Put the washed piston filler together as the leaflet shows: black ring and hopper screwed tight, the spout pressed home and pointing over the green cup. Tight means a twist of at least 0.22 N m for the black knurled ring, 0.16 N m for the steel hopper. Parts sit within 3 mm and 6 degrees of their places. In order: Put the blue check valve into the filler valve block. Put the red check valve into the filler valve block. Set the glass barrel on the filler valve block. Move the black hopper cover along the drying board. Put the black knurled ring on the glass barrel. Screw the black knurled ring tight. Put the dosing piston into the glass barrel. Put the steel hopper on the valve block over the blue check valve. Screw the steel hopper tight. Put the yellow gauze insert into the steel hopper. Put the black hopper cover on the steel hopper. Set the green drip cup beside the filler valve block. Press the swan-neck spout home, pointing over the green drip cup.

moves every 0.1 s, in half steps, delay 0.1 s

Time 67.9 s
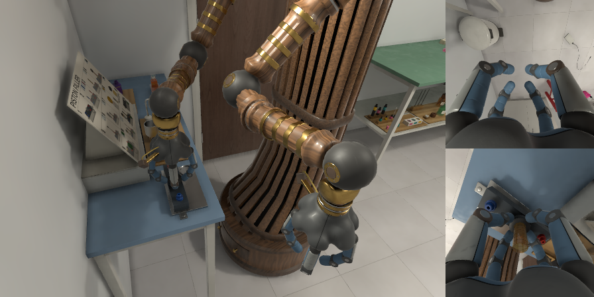C539 R463662412499600500479500598043t500469678i531500679m500531679r469500679e474599516 L554647337501600502549498587040t500530679i530500679m500470679r470500679e515590431

Rt500498500i502500499m500502500r498500499
Rt500497500i503500500m500503500r497500500
R500498503t500494500i506500500m500506500r494500500
Rt500496500i505500500m500504500r495500500
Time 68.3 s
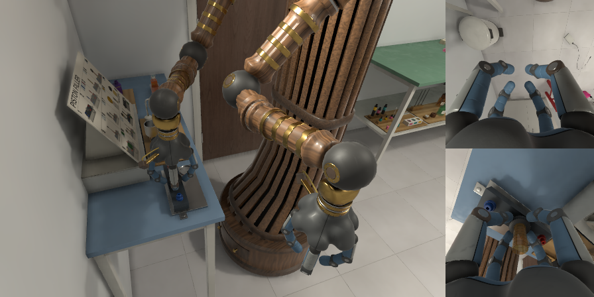C539 R462663412499600500479499598047t500467678i533500679m500533679r467500679e474599516 L554647337501600502549498587040t500530679i530500679m500470679r470500679e515590431

Rr497500500
Ri501500500
hold
R500496503
R501494504499498499500
R501494504499494499500
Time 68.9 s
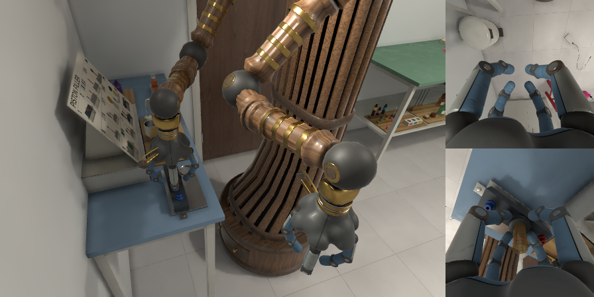C539 R462662412499600500479500598055t500463678i538500679m500537679r462500679e474599516 L554647337501600502549498587040t500530679i530500679m500470679r470500679e515590431

R501496504500480500500
R501498501500462500500
R500498500500436500500e472482497
R500498503500410500500
